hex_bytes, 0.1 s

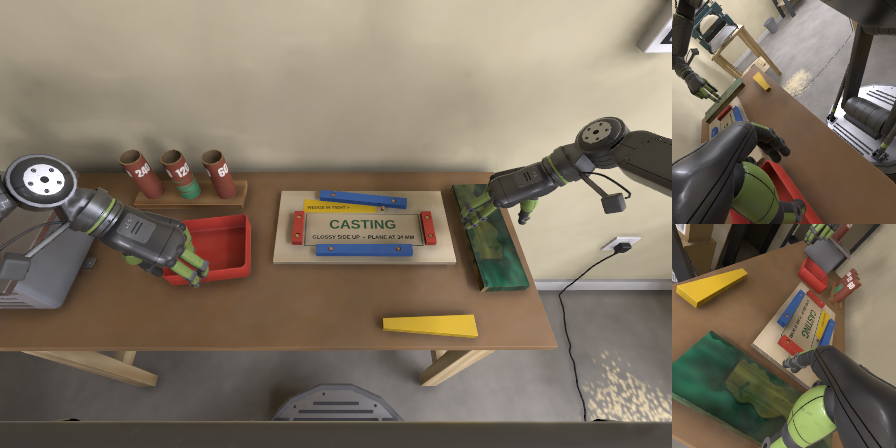R 330 559 384, 0 100 1, -100 0 -4, 96, tips 15 -12 123, 23 104 125, 7 106 125, -10 40 66, -22 39 59. L -270 507 239, 0 100 1, -98 0 18, 54, tips 15 -12 124, 23 -82 125, 6 -81 125, -10 -40 66, -22 -39 60. Base. Head 0 56. Camera 1397, 0 83 56, 100 0 0

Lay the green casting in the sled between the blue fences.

80880682E8008008000008008008008008008008008008008008008008008008008008008008008008006E6800800800800800800800800800800800800800800800800800800800800
